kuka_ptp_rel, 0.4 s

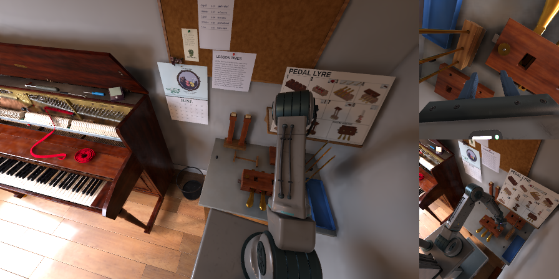R joints -11 55 -27 114 59 12 -99, 527 -135 132, 12 -21 -97, -58 78 -24, 44. Torso joints 593. Base. Camera -2 173 921, 62 18 -76, 28 -96 0

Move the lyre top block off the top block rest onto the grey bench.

PTP_REL {A1 -2.22, A2 1.30, A3 -1.13, A4 -0.99, A5 -0.94, A6 -1.39, A7 0.24}
GRIP(52.7)
